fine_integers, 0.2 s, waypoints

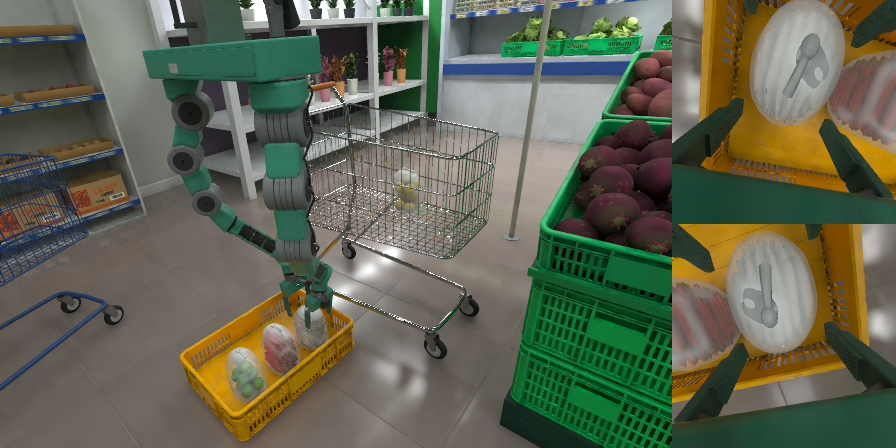R 179 -55 203, 0 18 -98, 100 -1 0, 104. L 178 58 203, 0 -18 -98, -100 1 0, 104. Base. Camera -563 -981 1220, 62 65 -45, 70 -72 -7
17923,-5536,20334,-21374,-21237,-1935,10400,17835,5752,20283,21197,-21320,1923,10400,0,0,0

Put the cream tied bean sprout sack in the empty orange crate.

17976,-5940,25625,-21393,-21252,-1927,10400,17896,6086,25550,21210,-21328,1924,10400,10,-8,0
